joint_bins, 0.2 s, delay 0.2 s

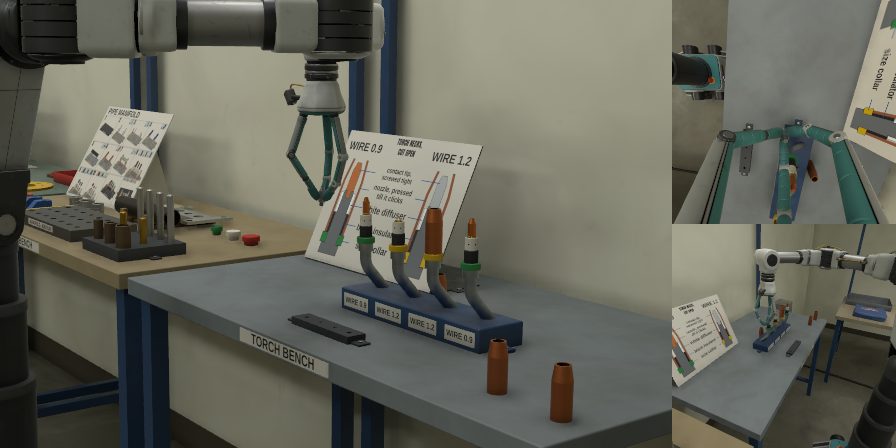R joints 91 42 -91 86 -90 89 -106, 570 -169 202, 1 0 -100, 86 -51 0, 5, tips 0 -8 198, 8 5 199, -8 5 199. Torso joints 432. Base. Camera -818 -1569 482, 70 69 -17, 70 -71 1

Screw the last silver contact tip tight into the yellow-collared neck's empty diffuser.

135 144 124 122 131 131 87 14 128 128 128 128 128 128 128 128 128 129 128 128 128
